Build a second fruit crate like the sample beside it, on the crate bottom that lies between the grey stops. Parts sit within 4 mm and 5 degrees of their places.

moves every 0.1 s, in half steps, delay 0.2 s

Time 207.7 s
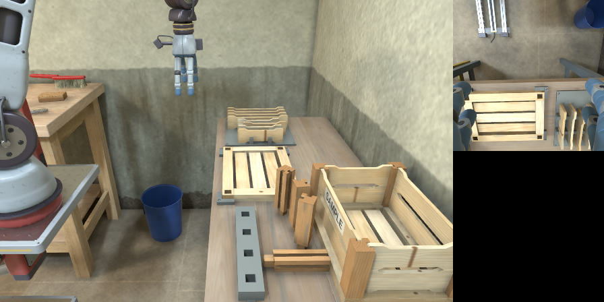C527 R471566493499600499501501600126t518426647i518574647m482574647r482426647e405469436

hold
R509496487500502500500t500504500i500496500m500496500r500504500
R524492466500506500500t500507500i500493500m500493500r500507500
R540490443500510500500t500510500i500490500m500490500r500510500
R549492428500516500500t500510500i500490500m500490500r500510500
R557496420500524500500t500509500i500490500m500490500r500510500
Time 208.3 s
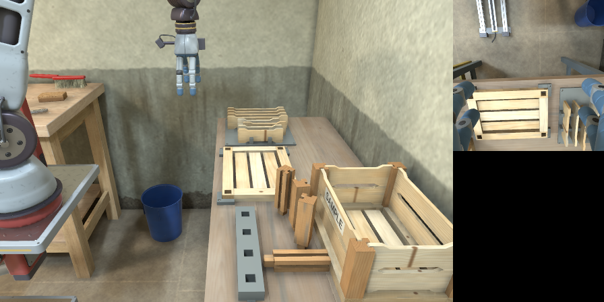C527 R475565487499600500504500600117t518433647i518566647m482566647r482434647e405469434

R559500418500528500500t500506500i500490500m500490500r500510500
R559502418500530500500t500505500i500489500m500489500r500511500
R557504418500530500500t500505500i500489500m500489500r500511500
R559506418498530500500t500507500i500489500m500489500r500511500
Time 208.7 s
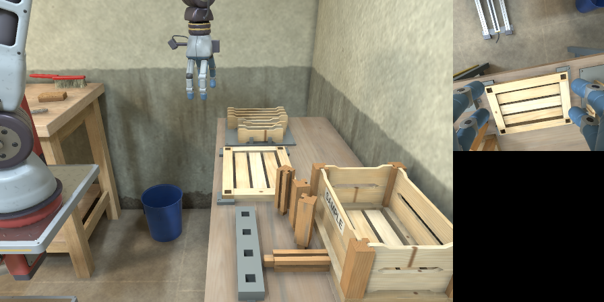C527 R486564471499600500522500597095t518443647i518554647m482554647r482446647e409469429

R559506418498530498500t500508500i500489500m500489500r500511500
R559506418498530498500t500508500i500489500m500489500r500511500
R557508418500530500500t500508500i500489500m500489500r500511500
R559512418500530500500t500508500i500488500m500488500r500512500
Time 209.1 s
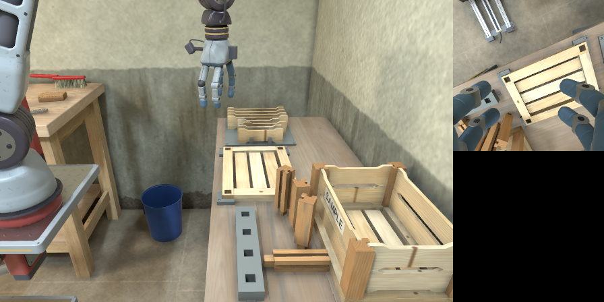C527 R498565454499600500543500590073t518452647i518541647m482541647r482459647e415471425

R557510418500530500500t500508500i500488500m500488500r500512500
R557510418498530500500t500509500i500489500m500489500r500511500
R557514418498530500500t500510500i500494500m500494500r500506500
R559514418500530498500t500511500i500496500m500496500r500504500
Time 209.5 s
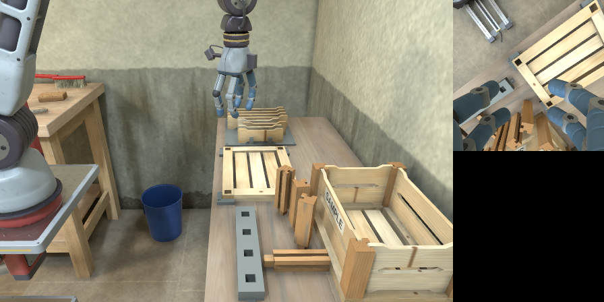C527 R509567437498600501561501579049t518462647i518527647m482527647r482473647e423474420

R559516420500532498500t500511500
R557518420500530500500t500505499i500491498m500491498r500509498
R557520420498530500500t500513495i500479492m500479492r500521492
R555522420500530500500t500502500i500499500m500499500r500501500
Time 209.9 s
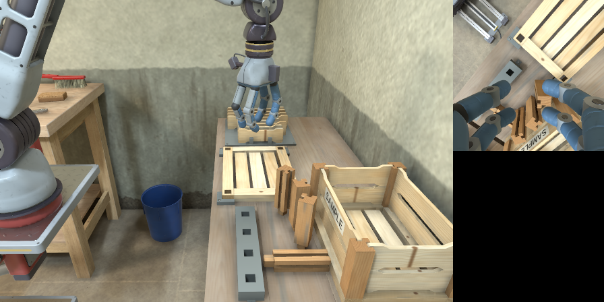C527 R520570423499600501575500566034t518474647i518524647m482524647r482477647e430477416

R555524420500530498500i500507502m500507502r500493502
R555528420500530498500
R555532422498530500500
R553542426498528500500
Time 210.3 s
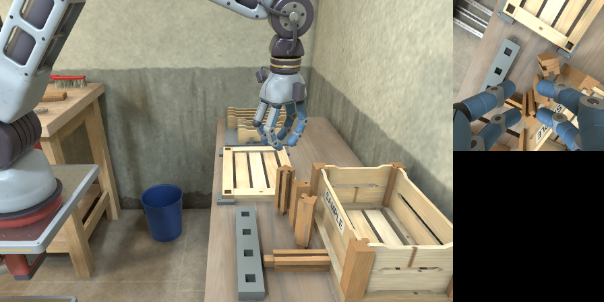C527 R531575406499600501587500549026t518477646i518519646m482519646r482481646e440484410

R549548430500524500500
R538552445500518498500
R525554462500512498500
R513540483
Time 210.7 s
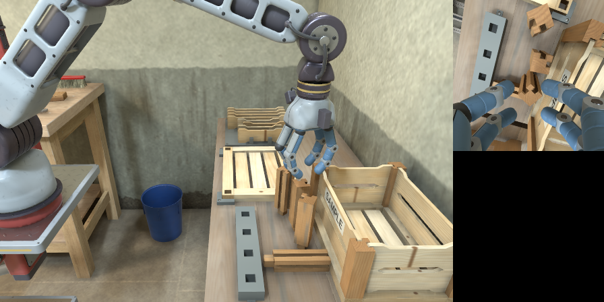C527 R541583391499600501595501532030t518477647i518523647m482523647r482477647e451493403

R506520494500502500500
R500504500
hold
hold
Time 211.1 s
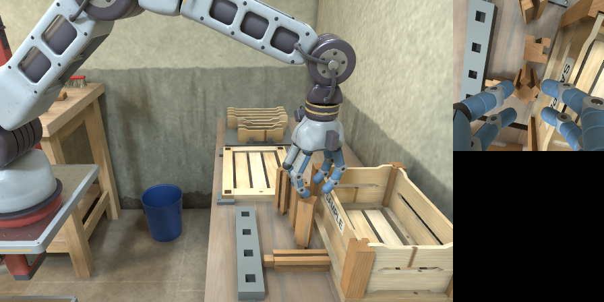C527 R543590388499600501596501528030t518477647i518523647m482523647r482477647e455498400

R498514500498502500500
R494538498
R494556498
R496558498
R500552500500500498500
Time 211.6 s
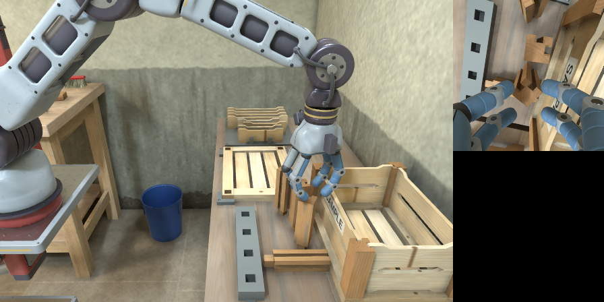C527 R543595388499600500596501527030t518477647i518523647m482523647r482477647e456499400

R500542502
R500526502
hold
hold
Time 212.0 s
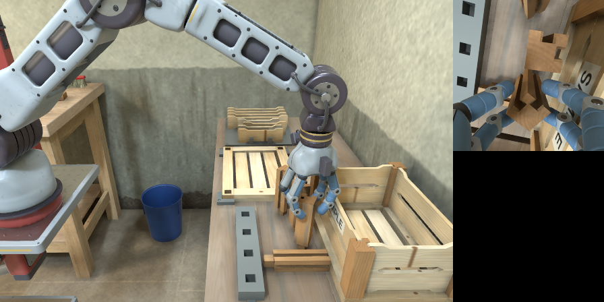C527 R542604387500600500596500527030t518477647i518523647m482523647r482477647e458501400

hold
Rt500503500i500498500m500498500r500503500
Rt500506500i500495500m500495500r500505500
Ri500495500m500495500r500505500
Rt500506500i500495500m500495500r500506500
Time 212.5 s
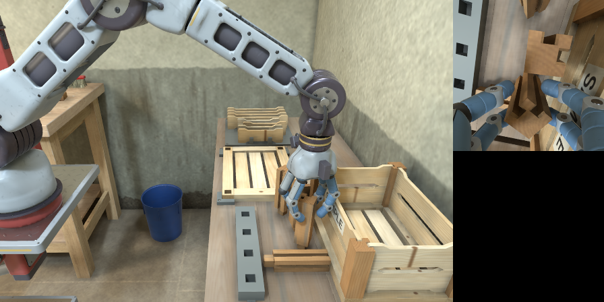C527 R542605388500600500596500527029t518477647i518522647m482522647r482478647e458502400

Rt500506500i500495500m500495500r500505500
Rt500506500i500495500m500495500r500506500
Rt500506500i500494500m500494500r500506500
Rt500501500i500494500m500499500r500506500
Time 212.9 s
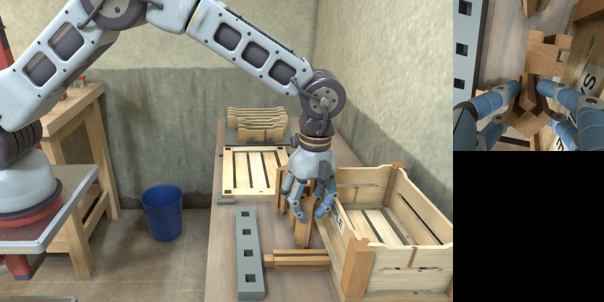C527 R542605388500600500596500527016t518485647i518517647m482517647r482484647e458502400

Rt500505498i500493497m500493497r500507497
Rt500511494i500485492m500484492r500515492
Rt500517492i500478488m500476488r500522488
hold
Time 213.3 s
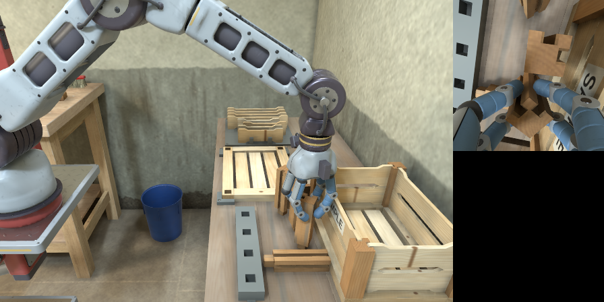C527 R542605388500600500596500527010t519488647i518513648m482515647r482487648e458502400

R500494500t499514493
R500476500r500521489
R500452500
R500424500
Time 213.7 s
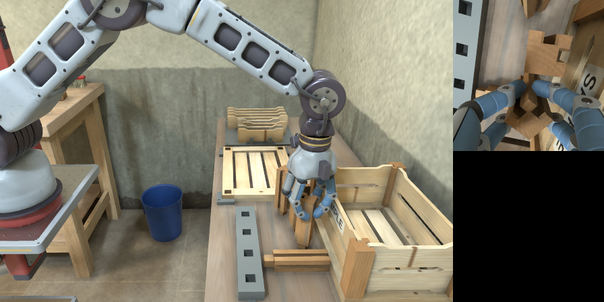C527 R542605388500600500596500527005t519491646i518512646m482512646r482489646e458501400

R500404500
R500390504500494500500
R501388512498490500500
R502388528498484502500
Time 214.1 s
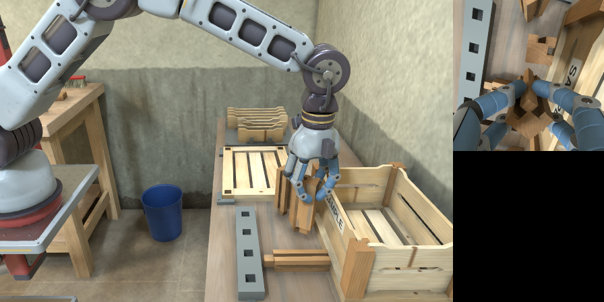C527 R542589388500600500596500527005t519491646i518512646m482512646r482489646e453496401

R505396544500480502500
R506408562500478500500
R507424580500478500500
R511446597500478500500
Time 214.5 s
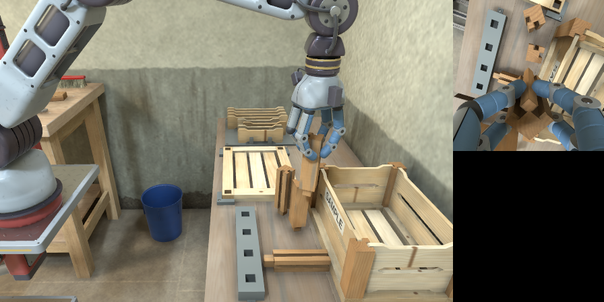C527 R543566394499600500592501539005t519491646i518512646m482512646r482489646e450492405

R511470605500478502500
R512500611500478502500
R511526607500478500500
R511554596500478500500
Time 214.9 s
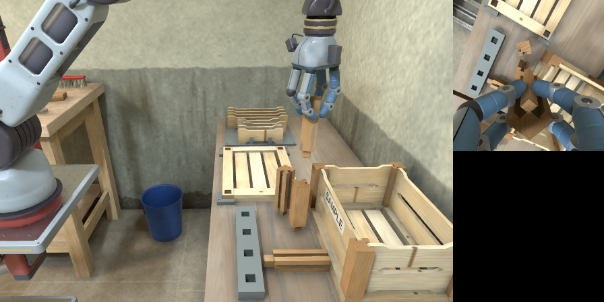C527 R545557414499600499585501553005t519491646i518512646m482512646r482489646e452494414

R507576578500478500500
R506598556500480500500
R502606536502482500500
R501612518
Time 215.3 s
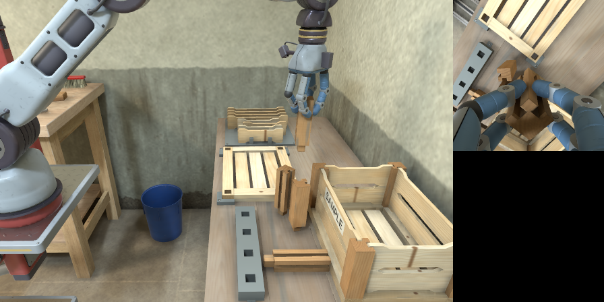C527 R547569432499600499576502565005t519491646i518512646m482512646r482489646e455498422

R500608506
R500588502
R500562498
R498530500
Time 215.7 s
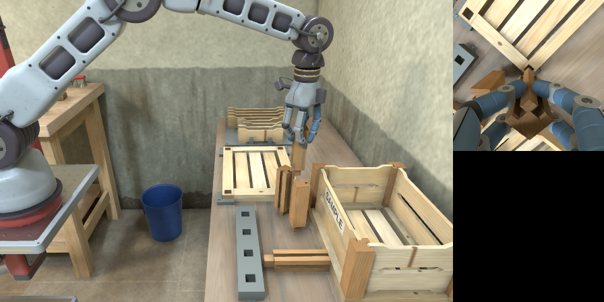C527 R548589436499600499572501570005t519491646i518512646m482512646r482489646e458502424

hold
R500498500i501479490m501479490r501521489
Ri501479490m501479490r501521489
R500500500500498500500i501479490m501479490r501521489
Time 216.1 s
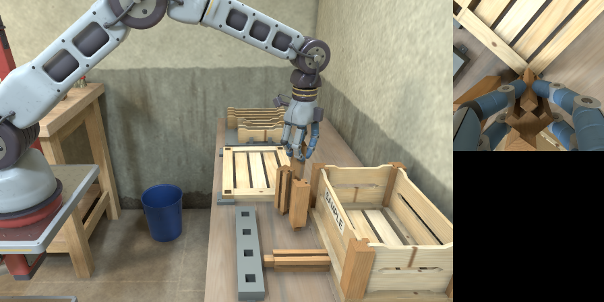C527 R548597435499600499572501570005t519491646i518512646m482512646r482489646e460504424

R500504500i501479490m501478490r501521489
R500508500500498498500i501479490m501478490r501521489
R500512500500498498500i501479490m501478490r501521489
R500510500i501479490m501479490r501521489
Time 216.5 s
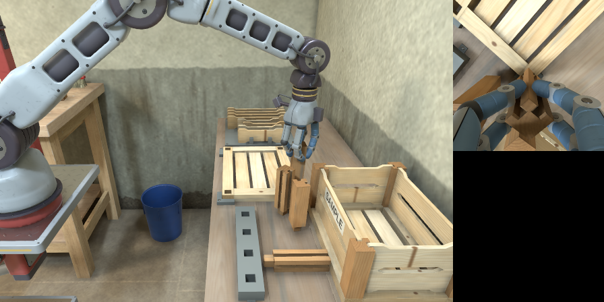C527 R548598435500600499571501570005t519491646i518512646m482512646r482489646e460504424

R502512500i501479490m501479490r501521489
R500512500i502479490m502478490r502521489
R500512500i502479490m502478490r502521489
R500510500t498513494i502479490m502478490r502521489
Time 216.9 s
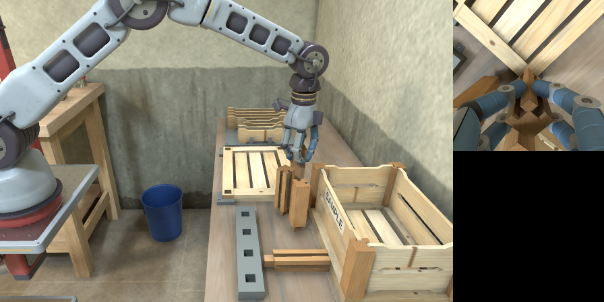C527 R548600435500600499571500571005t519491646i518512646m482512646r482489646e460504424

R500510500i502479490m502478490r502521489
R500512500i502479490m502478490r502521489
R500512500i502479490m502478489r502521489
R500512500i502479490m502478489r502521489
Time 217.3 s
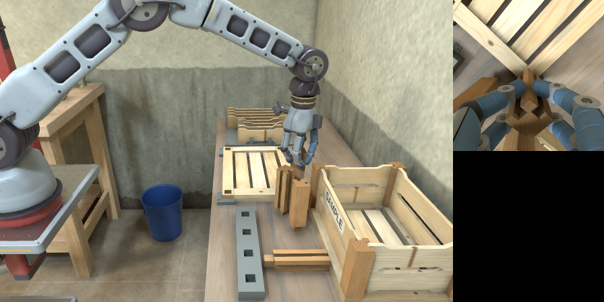C527 R548602435500600499571500571005t519491646i518512646m482512646r482489646e461505424

R500510500i502479490m502478489r502521489
R500510500i502479490m502478489r502521489
R500506500i502479490m502478489r502521489
Ri502479490m502478489r502521489
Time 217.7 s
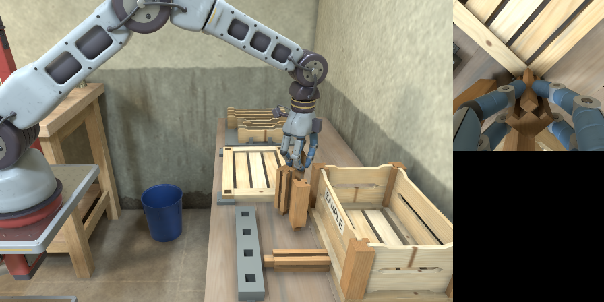C527 R548605435500600499571501571005t519491646i518512646m482512646r482489646e461506424

Ri502479490m502479490r502521489
Ri502479490m502479490r502521489
R500502500t499509496i501485494m501485494r501515493
Rt500503499i500496499m500495499r500505499
Rt500499500i500501500m500501500r500499500
hold
Rt500500499r500500499
Rt500500499i500501500m500501500r500500499
Rt500497500i500503500m500503500r500497500
Rt499491500i500508500m500508500r500493500
Rt499487500i500511500m500512500r500489500
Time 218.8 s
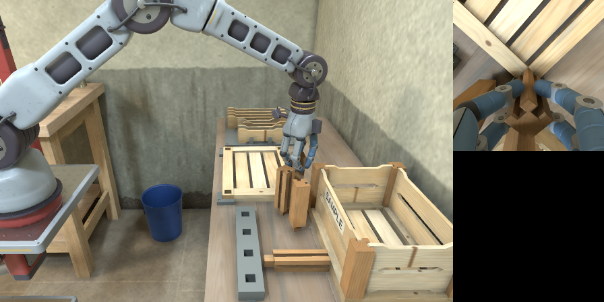C527 R548605435500600499571500571010t519488646i518514646m482515646r482486646e461506424

Rt499491500i500507500m500507500r500492500
Rt500497500i500503500m500502500r500496500
hold
hold
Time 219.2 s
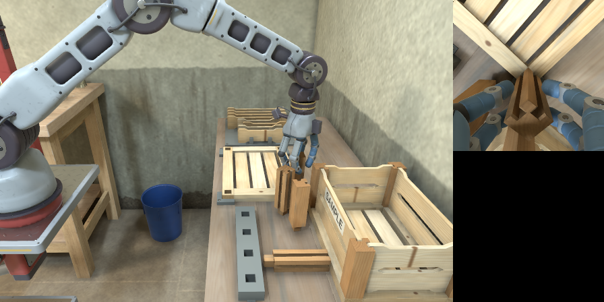C527 R548605435500600499571500571031t519477646i518523646m482523646r482477646e461506424

hold
R500492500t500500501r500500501
R500466500
R500436496
R499414486500498500500
R496412468500496500500
R491438434500492500500
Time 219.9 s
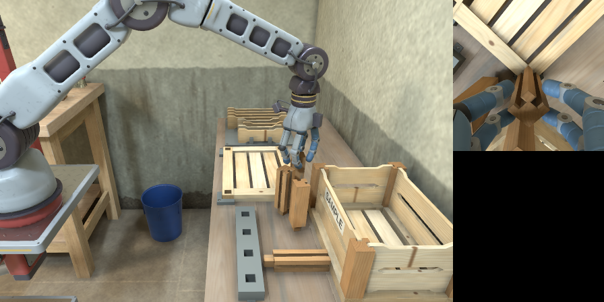C527 R548597435500600499570500571031t519477647i518523646m482523646r482476647e459502423

R487472401500490500500
R484498383500488502500
R484508387500488502500
R488520409500490502500
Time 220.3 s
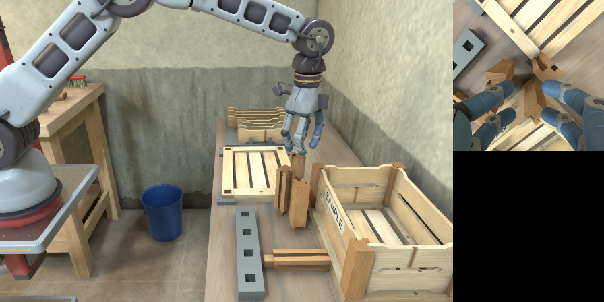C527 R545586420500600500566500575031t519477647i518523646m482523646r482477647e454497414

R489524435500494500500
R494518466
hold
hold
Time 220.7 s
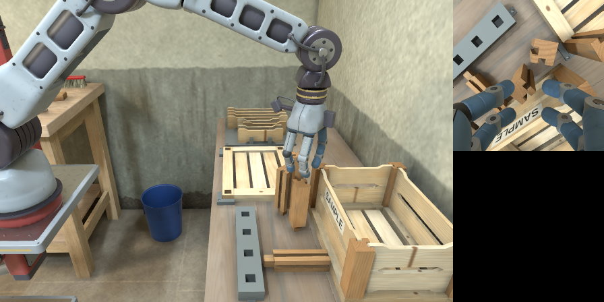C527 R543590403500600500562500579031t519477647i518523646m482523646r482476647e454496408

hold
R498524502
R498548502
R498562502500502502500
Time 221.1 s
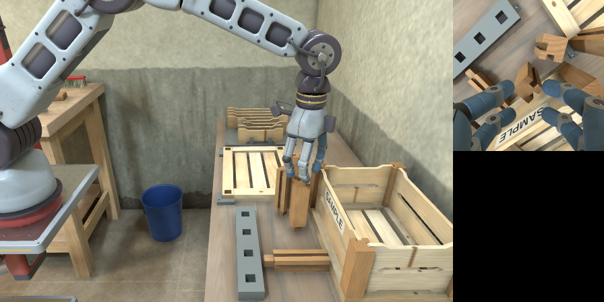C527 R543590403500600500562500579031t519477647i518523646m482523646r482476647e454496408

R500556500
R500548500
R500536500
R500520500
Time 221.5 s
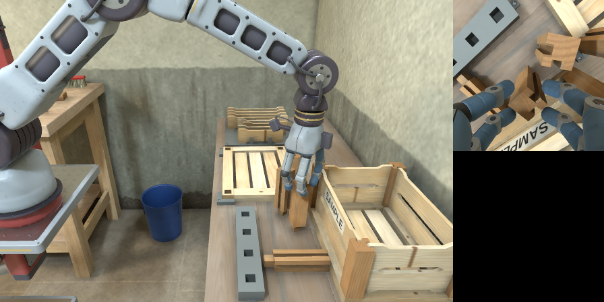C527 R542601403499600500562501578031t519477647i518523646m482523646r482476647e457500408

hold
hold
Rt500503500r500503500
Rt500506500i500496501m500496501r500506500
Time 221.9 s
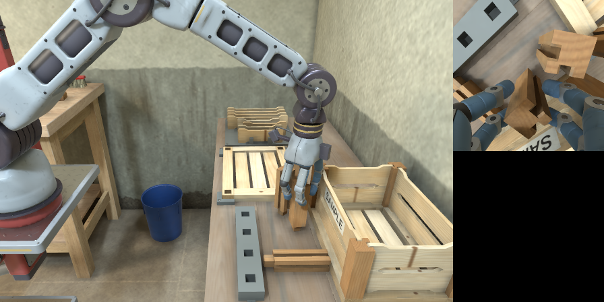C527 R542605403499600500562501578031t519477647i518523646m482523646r482476647e459501408

hold
Rt500506499i500496500m500495500r500506499
Rt500506500i500494500m500494500r500506500
Rt500505500i500494500m500494500r500506500
Rt500505500i500495500m500494500r500505500
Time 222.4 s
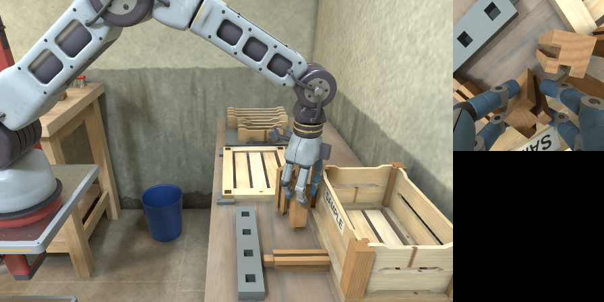C527 R542605403499600500562501578021t519483647i518520647m482519647r482482647e458501408

Rt500505500i500494500m500494500r500506500
Rt500501499i500498499m500498499r500502499
Rt500506497i500490496m500490496r500510496
Rt500512494i500482491m500481491r500518491
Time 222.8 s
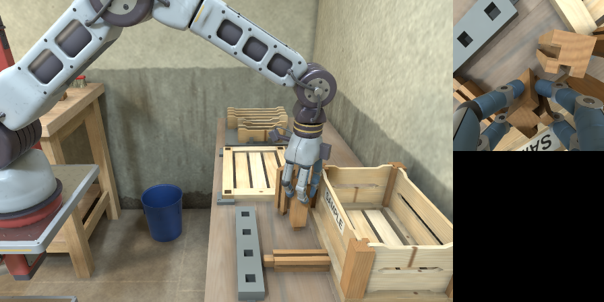C527 R542605403499600500562501578011t519489647i518515647m482514648r482487647e458501408

Rt500516493i500477489m500476488r500524488
R500496500
R500478500
R500456500t499513493
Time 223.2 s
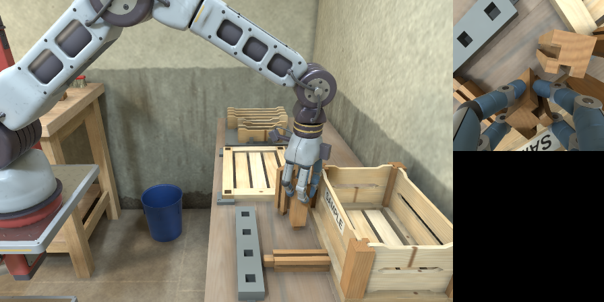C527 R542605403499600500562501578006t519491646i518513646m482512646r482488646e458501408

R500428500
R500410500
R496394502
R492392507
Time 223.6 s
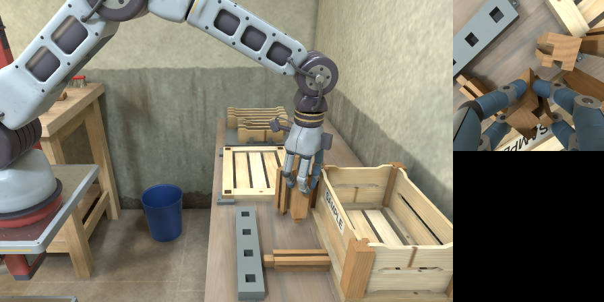C527 R542598403499600500562501578005t520491646i518512646m482512646r482489646e456498408

R481392515500502500500
R468396526500504500500
R451408539500506500500
R437424548
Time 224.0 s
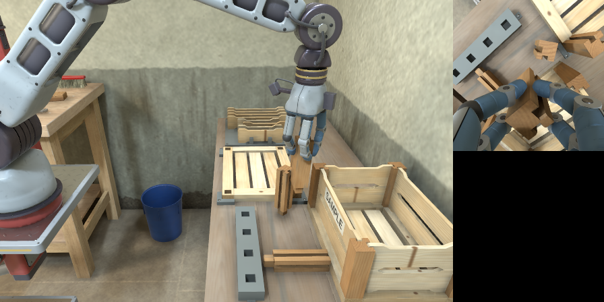C527 R540573405499600500563500578005t520491645i518512646m482512646r482489646e447489409

R426446557500504502500
R418466564500504500500
R414496566500506500500
R414520566
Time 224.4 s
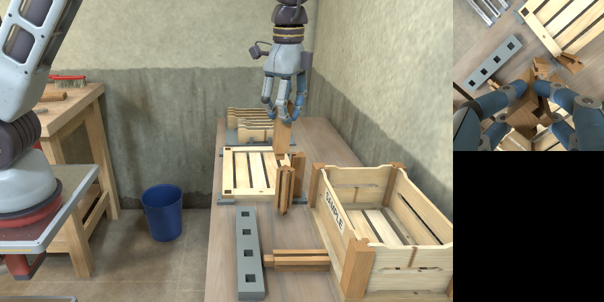C527 R527559415499600500565501576005t520491645i518512646m482512646r482489646e432478414

R422548561500504502500
R430564555500504502500
R443582544500506500500
R454594535
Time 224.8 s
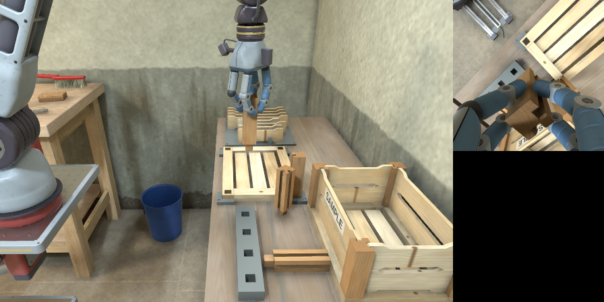C527 R512563427500600499568501574005t520491645i518512646m482512646r482489646e422473417

R468604524500504500500i501479490m501478489r501523488
R479606517502504502500
R489592509
R494572504500502500500
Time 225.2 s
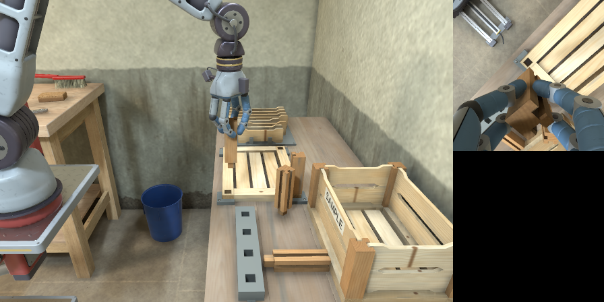C527 R502582435500600499570501572005t520491645i518512646m482512646r482489646e421473420

R498540500
R500514500
hold
hold
